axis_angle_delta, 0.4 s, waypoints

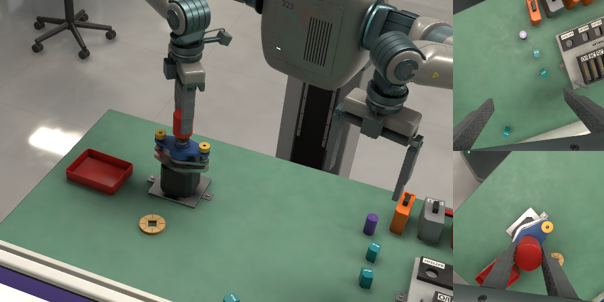R 578 -51 196, 0 0 -100, 62 78 0, 44. L 582 372 265, 0 0 -100, 0 100 0, 128. Camera 1545 633 1051, -68 -40 -62, -56 83 8

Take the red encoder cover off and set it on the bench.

right position: 0.1 0.0 1.5; rotation: -0.65 0.73 -0.21 0.1; gripper: 3.4
left position: 0.0 0.0 0.0; rotation: 0.99 0.11 -0.03 0.1
